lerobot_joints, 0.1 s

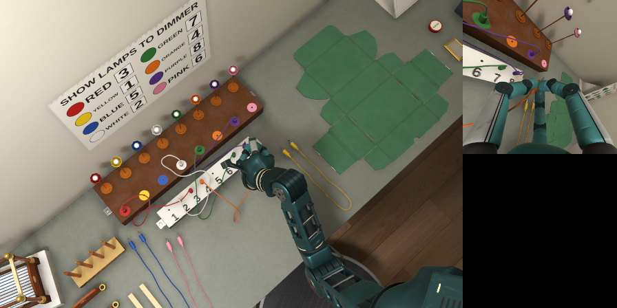R joints 39 13 117 21 -92 69, 477 -317 934, 42 -69 -59, -54 -71 45, 4, tips 0 -12 152, 4 2 149, -12 7 152. Torso joints 649. Base. Camera 352 89 2211, 13 -27 -96, -91 -41 0
{"j1.pos": 38.5, "j2.pos": 13.0, "j3.pos": 117.3, "j4.pos": 21.3, "j5.pos": -92.3, "j6.pos": 68.8, "grip.pos": 3, "thumb_x.pos": 0.0, "thumb_y.pos": -12.5, "thumb_z.pos": 151.8, "index_x.pos": 4.2, "index_y.pos": 2.4, "index_z.pos": 148.6, "middle_x.pos": -12.0, "middle_y.pos": 6.9, "middle_z.pos": 152.2, "t1.pos": 648.8, "forward.pos": 0.0, "left.pos": 0.0, "turn_left.pos": 0.0}

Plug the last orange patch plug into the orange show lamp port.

{"j1.pos": 42.8, "j2.pos": 11.7, "j3.pos": 115.7, "j4.pos": 32.9, "j5.pos": -96.9, "j6.pos": 53.4, "grip.pos": 0, "thumb_x.pos": 0.0, "thumb_y.pos": -6.4, "thumb_z.pos": 149.0, "index_x.pos": 3.5, "index_y.pos": 1.7, "index_z.pos": 147.9, "middle_x.pos": -4.5, "middle_y.pos": 2.2, "middle_z.pos": 148.3, "t1.pos": 648.8, "forward.pos": 0.0, "left.pos": 0.0, "turn_left.pos": 0.0}
